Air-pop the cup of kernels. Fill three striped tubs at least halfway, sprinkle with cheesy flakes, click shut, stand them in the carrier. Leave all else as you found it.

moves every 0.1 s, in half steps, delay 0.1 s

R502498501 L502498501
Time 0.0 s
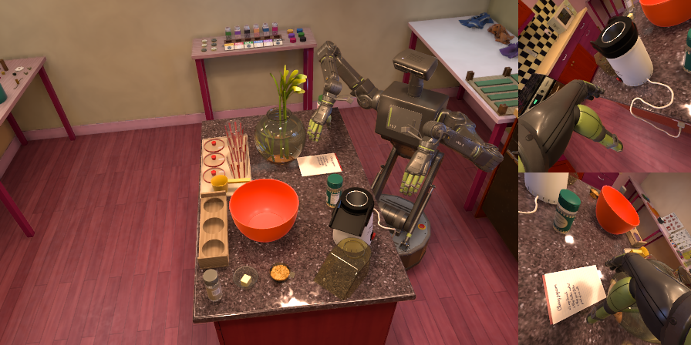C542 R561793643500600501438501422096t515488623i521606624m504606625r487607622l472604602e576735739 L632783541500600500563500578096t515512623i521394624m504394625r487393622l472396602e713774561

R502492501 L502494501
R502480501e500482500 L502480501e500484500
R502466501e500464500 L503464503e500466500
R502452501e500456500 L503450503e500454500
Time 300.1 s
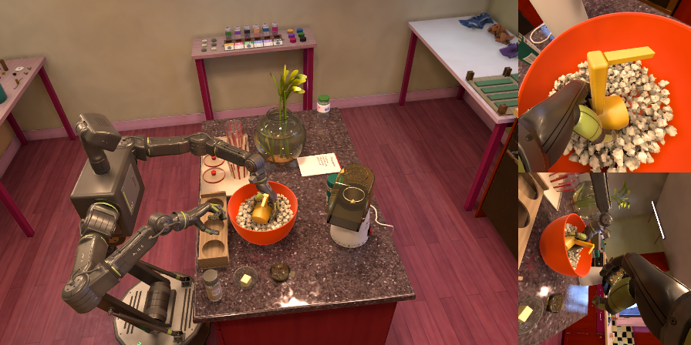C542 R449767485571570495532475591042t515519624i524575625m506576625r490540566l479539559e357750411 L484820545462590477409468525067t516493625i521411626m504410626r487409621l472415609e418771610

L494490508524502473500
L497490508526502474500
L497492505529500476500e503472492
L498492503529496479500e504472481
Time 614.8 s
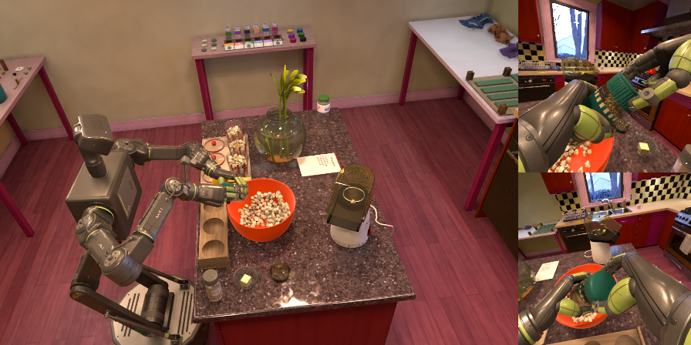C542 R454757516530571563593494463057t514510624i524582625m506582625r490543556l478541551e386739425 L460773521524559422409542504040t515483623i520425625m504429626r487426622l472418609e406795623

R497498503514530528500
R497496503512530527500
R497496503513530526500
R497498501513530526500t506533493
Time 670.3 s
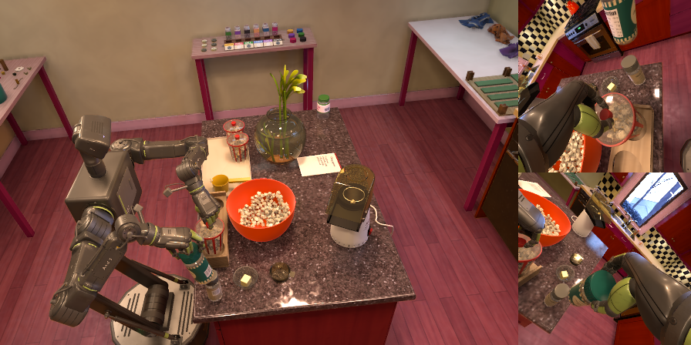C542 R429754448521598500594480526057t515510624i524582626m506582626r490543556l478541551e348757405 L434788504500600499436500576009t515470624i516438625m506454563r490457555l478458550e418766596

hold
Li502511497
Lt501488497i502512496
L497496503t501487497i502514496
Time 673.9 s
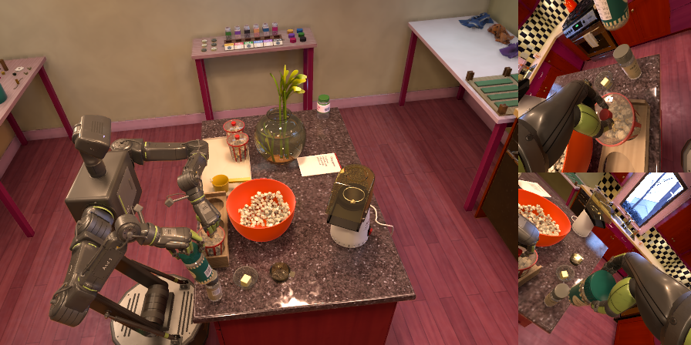C542 R429754447521598500594480526057t515510624i524582626m506582626r490543556l478541551e348757405 L433801504500600500436500577009t514471624i516438625m506454563r489457556l478458550e418773598

L499506504
L499508504
L498496501t502480493i503519493l500501501
hold
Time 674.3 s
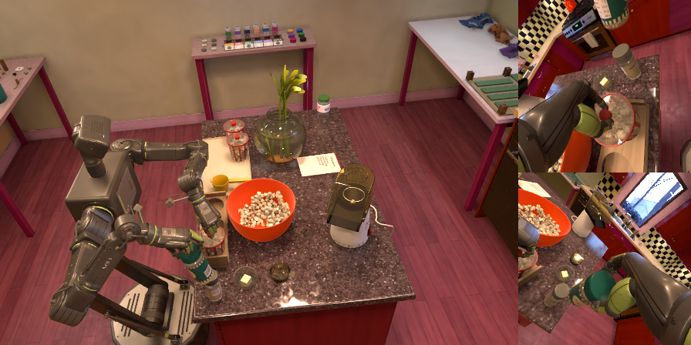C542 R429754448521598500594479526057t515510624i524582626m506582626r490543556l478541551e348757405 L433802504499600499436500577009t514471624i515438625m506454563r489457556l478458550e417774598

L500498502
Li504520493
hold
hold
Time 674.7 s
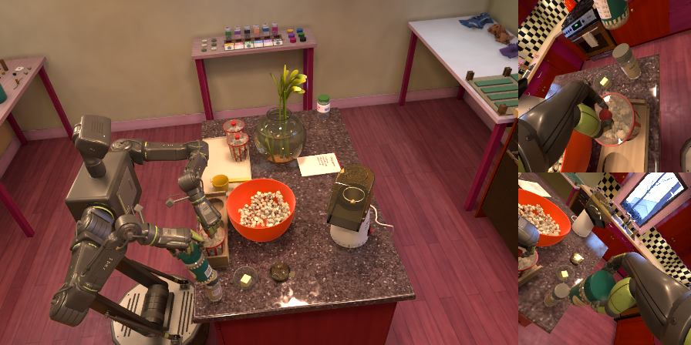C542 R430754447521598500594480526057t515510624i524582626m506582626r490543556l478541551e348757405 L433802503499600500436500577009t514470624i517438625m506454563r489456556l478459551e418774597

Lt501486496i500514495
Lt501491498i500509497
Lt500498500i500502500
L497498503t501501500i501499500
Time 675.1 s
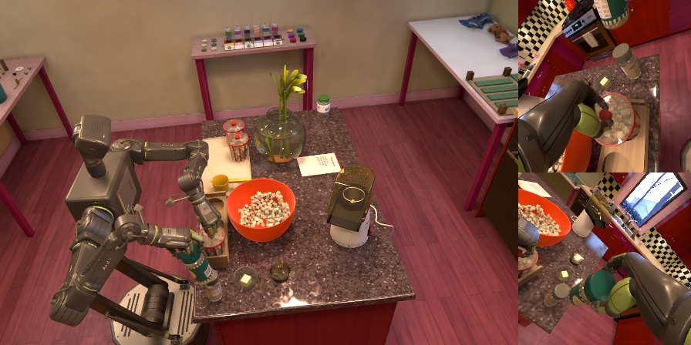C542 R429754447521598500594480526057t515510624i524582626m506582626r490543556l478541551e348757405 L433802503499600499436500577010t514471624i516438625m506454563r489456556l478459551e418774598

Lt501503500i501497500
Lt501506500i501493500m500500501r500501501l500500501
Lt501508500i500490500m500501505r500502503l501502503
Lt501505500i498490500m500501506r501504505l501502505
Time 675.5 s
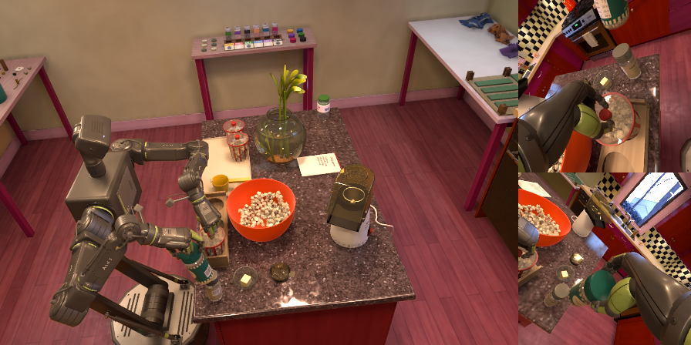C542 R429754447521598500594480526057t515510624i524582626m506582626r490543556l478541551e348757405 L433802504499600500436500577016t514476624i518433625m506455563r489457556l477459552e417774598

Li498492499m500500506r500502506l501501503
Rt502532494i499485498m499483495 Li497495499m500500506r500501504l501500502
Li499500500m500501505r500501503l500500502
Li500503500m500501504r500500502
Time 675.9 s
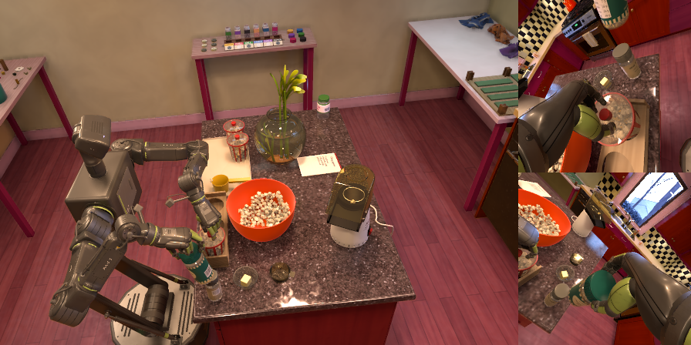C542 R429754447521598500594480526057t515510624i524582626m506582625r490543556l478541551e348757405 L433802504499600500436500577024t515479624i515424625m506455571r490460562l478460556e417774598

Lr500500502l500500502
Rt502534493i499484498m500483495 Li500503500r500500502l501500502
L498494501r500500502
L498480501
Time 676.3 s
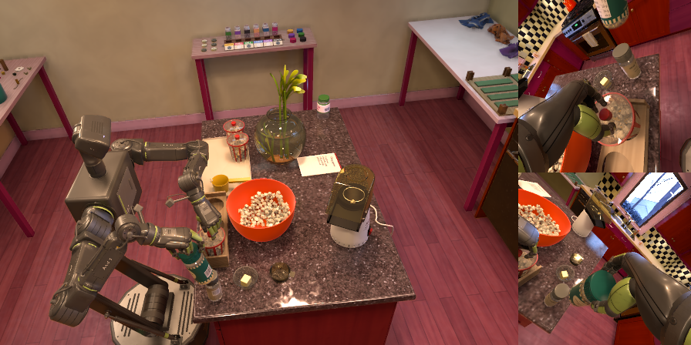C542 R429754447521598500594480526057t515510624i524582626m505581625r490543556l478541551e348757405 L433802504499600500436500577022t515479624i515427625m506456574r490460565l478461558e417774598

L498462508r500499501l500500501
L500448525
L505444547500498500500
L509450572500496500500
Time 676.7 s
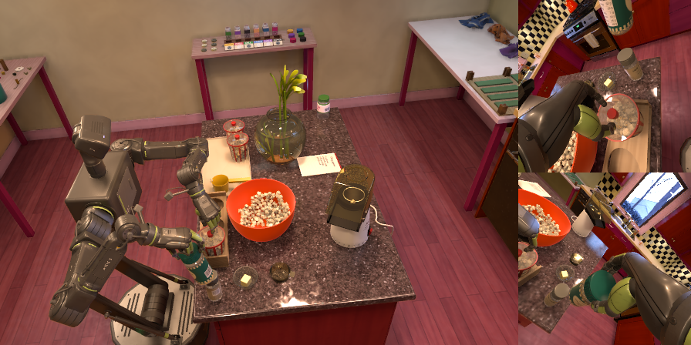C542 R429754447521598500594480526057t515510624i525582626m506581625r490543556l478541551e348757405 L434793507499600500436500576022t515479624i515428625m506456574r490460566l478461559e418770599

L510462593500494500500
L512468602500494500500
L511470604500494500500
L511470604500494500500e473488584
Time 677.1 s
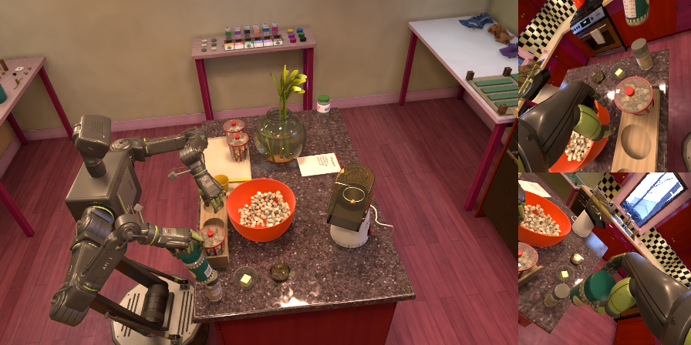C542 R429754448521598500594480526057t515510624i525582626m506581625r490543556l478541551e348756405 L437785526500600499432500574022t515479624i515428625m506456574r490460566l478461560e415767613

Re500500500 L512472602502494500500e468488579
L511474604502492500500
L513480604500492500500
L512498608500494500500
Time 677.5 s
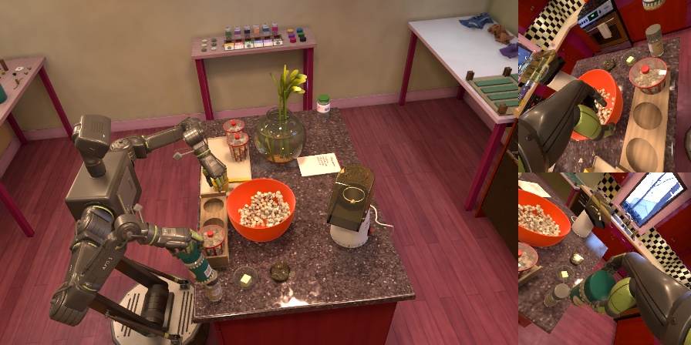C542 R429754447521598500594480526057t515510624i525582626m506581625r490543556l478541551e348756405 L440780549500600500428500570022t515479624i515428625m506456574r490460566l478461560e408766631

L512502608500494500500
L512506608502494500500
L512508608502494500500
L513510606500492500500
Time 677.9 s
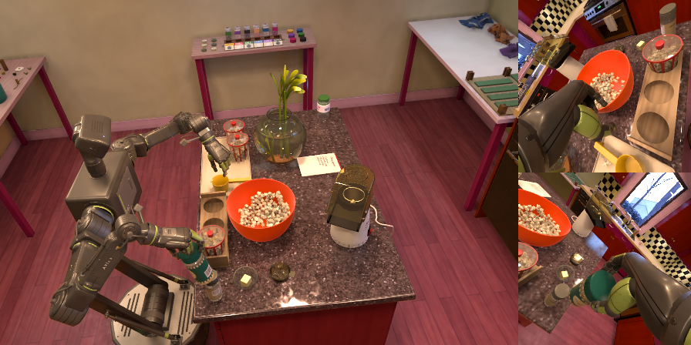C542 R429754448521598500594480526057t515510624i525582626m506581625r490543556l478541551e348757405 L443781572500600500425500566022t515479624i515428625m506456574r490460566l478461560e397769647

L515510607500492500500
L512510608500494500500
L512510608502494499500
L512510608502494499500e441494537
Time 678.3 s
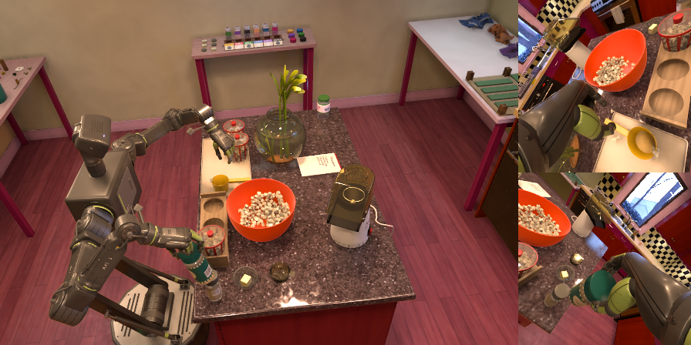C542 R429754448521598500594480526057t515510624i525582626m506581625r490543556l478541551e348757405 L446783595500600499422500562022t515479624i515428625m506456574r490460566l478461560e383771658

L513510606500492500500
L513508606500492500500
L513508606500494500500
L513510606500494500500
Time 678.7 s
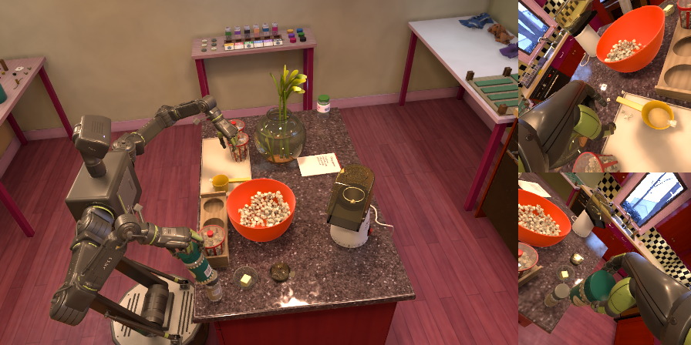C542 R429754448521598500594479526057t515510624i525582626m506581625r490543556l478541551e348757405 L450786618500600499419500558022t515479624i515428625m506456574r490460566l478461560e372770665

L513510606502492499500
L511510606502492499500
L511510604500494500500
L512508602500494500500
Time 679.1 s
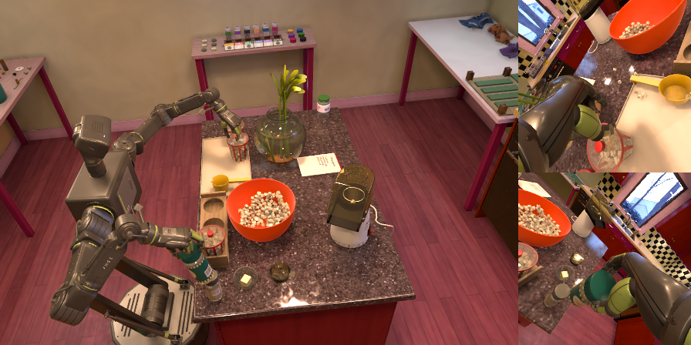C542 R429754448521598500594480526057t515510624i525582626m506581625r490543556l478541551e348757405 L453788641500600500416501554022t515479624i515428625m506456574r490460566l478461560e366770667

L510508591502494500500
L506506565502496500500
L503502538
L500498516
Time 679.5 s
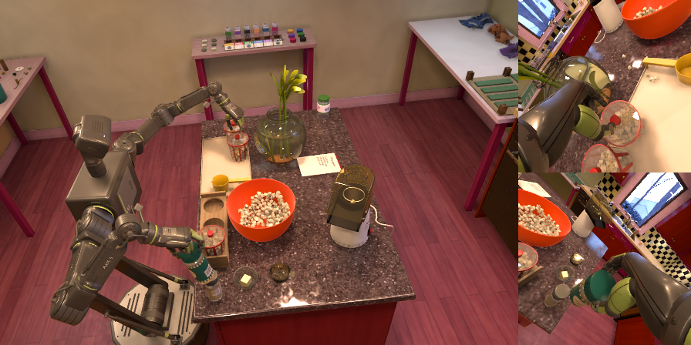C542 R430754448521598500594480526057t515510624i525582626m506581625r490543556l478541551e348757405 L455790659500600499414500551022t515479624i515428625m506456574r490460566l478461560e367770667

hold
hold
hold
L498498500
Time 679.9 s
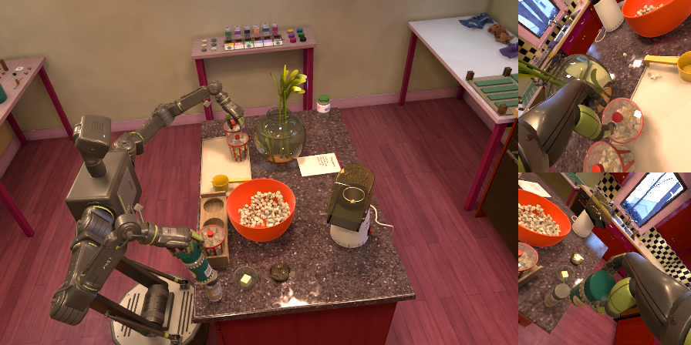C542 R429754448521598500594480526057t515510624i525582626m506581625r490543556l478541551e348757405 L456790660500600500414500551022t515479624i515428625m506456574r490460566l478461560e368770667

L498498500500498500500
L499500498
hold
Ri497484498m501483496
hold
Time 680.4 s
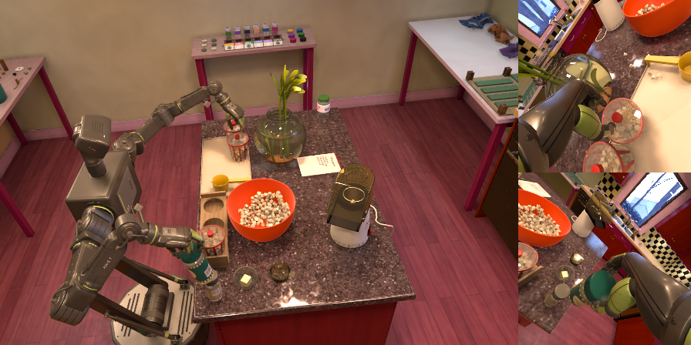C542 R429754448521598500594480526057t515510624i525582626m506581625r490543556l478541551e348757405 L456791660500600500414500550022t515479624i515428625m506456574r490460566l478461560e368770667

hold
L496512499e489496503
L494528500500500498500
L496538501
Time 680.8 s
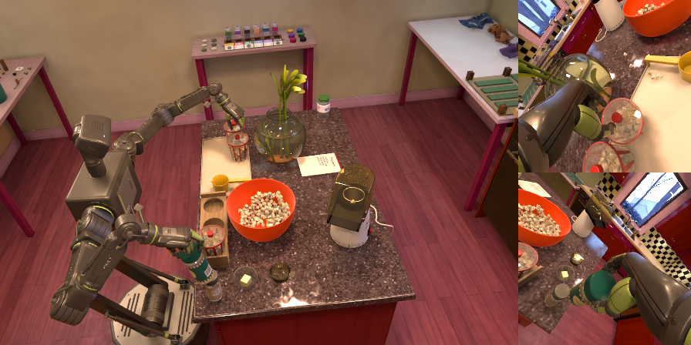C542 R429754448521598500594480526057t515510624i524582626m506582625r490543556l478541551e348757405 L456792660500600500414500550022t515479624i515428625m506456574r490460566l478461560e367770667

L496540501
L498534500
L498526500
L498512500
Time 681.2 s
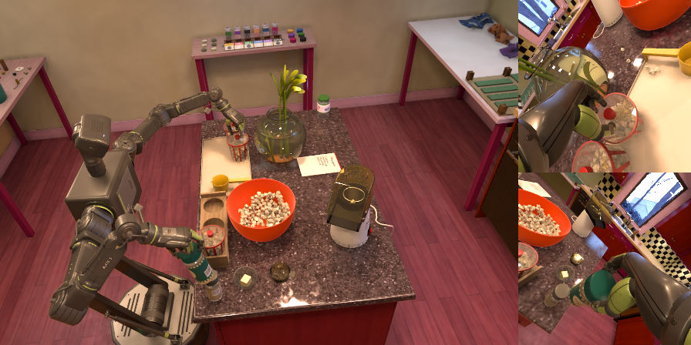C542 R429754448521598500594480526057t515510624i524582626m506582625r490543556l478541551e348757405 L455800660501600500414501550022t515479624i515428625m506456574r490460566l478461560e363771668

hold
hold
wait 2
Lt500490500i500509500
Lt501490499i501509499m500500499r500500499l501500499
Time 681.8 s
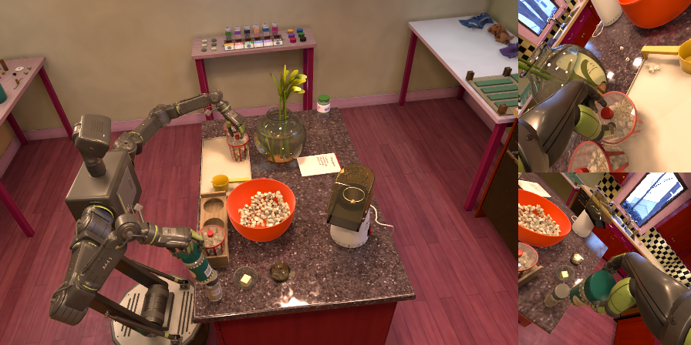C542 R429754448521598500594480526057t515510624i524582626m506582625r490543556l478541551e348757405 L455802660501600500414501550022t515479624i515428625m506456574r490460566l478461560e363772668

Lt500497500i500503500m500500501l501500500
Lt500497500m500500501
Lt500490497i501511497m500500499
Lt502474491i504527490m500500497r500500497l500500498
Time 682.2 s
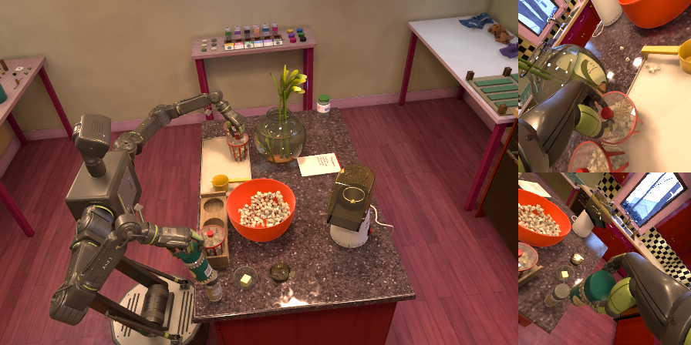C542 R429754448521598500594480526057t515510624i524582626m506582625r490543556l478541551e348757405 L455802660501600500414501550012t515472624i515433625m506456575r490460566l479461559e363772668

Lt504462481i507539480
Lt505463482m500500497r500500497l500500497
Lt505462481m500500497r500500497l501500498
Li507537480m500500497l501499498
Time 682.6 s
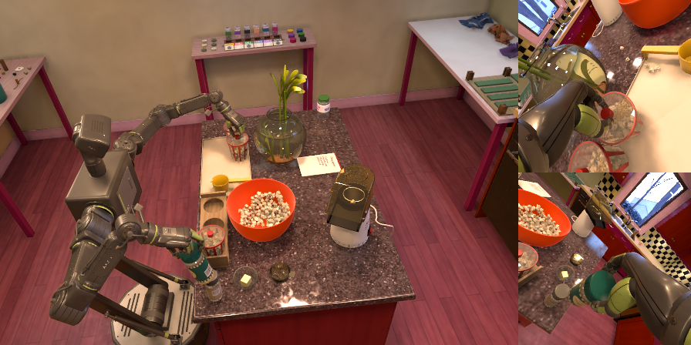C542 R429754448521598500594480526057t515510624i524582626m506582625r490543556l478541551e348757405 L455802660501600500414501550007t515468623i516436624m507456571r490460563l479460557e363772668

Lt505464482i507537481m500500497r500500497l501499498
Lt504466484i506535483m500500497l500500498
Lt504469486i506532485m500500497r500499497l500500498
Lt504472488i506530487m500500497l500500498
